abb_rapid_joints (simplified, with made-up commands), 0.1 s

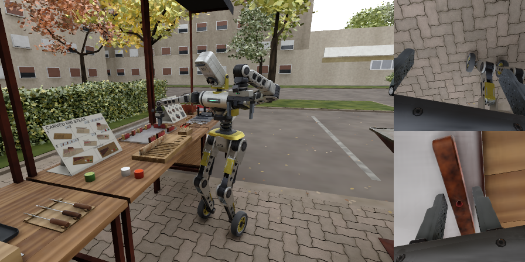R joints 100 128 -105 80 -95 82 16, 61 -691 44, 0 0 -100, -90 -44 0, 34. L joints 120 58 -97 71 -81 113 -166, 465 419 323, 0 0 -100, 0 -100 0, 110. Torso joints 398. Base. Camera 1380 937 518, -73 -63 -26, -65 76 -1
T_ROB_R: MoveAbsJ [100.1,128.4,-105.4,79.8,-95.1,81.8,16.3], v10, fine, tool0;
T_ROB_R: g_MoveTo 33.7;
T_ROB_L: MoveAbsJ [120.3,57.8,-97.3,70.8,-80.6,112.5,-166.0], v10, fine, tool0;
T_ROB_L: g_MoveTo 110.0;
Set_torso [397.9];
Set_base [0.0,0.0,0.0];

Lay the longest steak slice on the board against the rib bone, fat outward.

T_ROB_R: MoveAbsJ [100.4,128.5,-106.4,79.8,-95.2,80.8,16.4], v60, fine, tool0;
